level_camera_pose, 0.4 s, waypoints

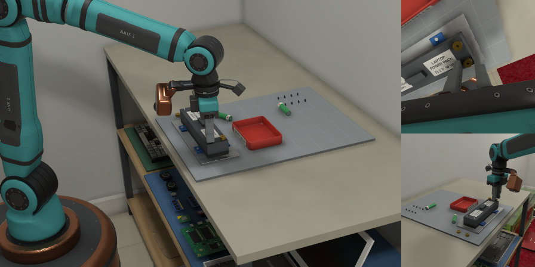R -32 818 1560, 0 100 1, 7 1 -100, 23. Camera 898, -3 46 89, 100 7 0
R492704640500600501507501400023

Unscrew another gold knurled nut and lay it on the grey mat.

R492707640500600501491501400023
